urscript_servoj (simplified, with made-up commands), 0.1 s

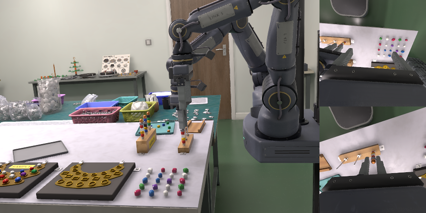R joints -60 59 -21 76 6 63 54, 401 167 958, -2 0 -100, 18 98 -1, 19. L joints -6 0 -14 104 -21 73 -3, 363 330 1079, 0 0 -100, 1 100 0, 110. Torso joints 525. Base. Camera 208 1390 1297, 22 -95 -21, -98 -20 -8
right: servoj([-1.0554, 1.0296, -0.3741, 1.3180, 0.1008, 1.1049, 0.9376])
right: rq_move(212)
left: servoj([-0.0988, 0.0087, -0.2384, 1.8238, -0.3602, 1.2773, -0.0475])
left: rq_move(0)
set_torso([0.525])
set_base([0.000, 0.000, 0.0000])

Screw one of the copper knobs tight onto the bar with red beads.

right: servoj([-0.9926, 1.0047, -0.2546, 1.3293, -0.0270, 1.0830, 0.5161])
left: servoj([-0.0990, 0.0090, -0.2385, 1.8236, -0.3614, 1.2781, -0.0394])
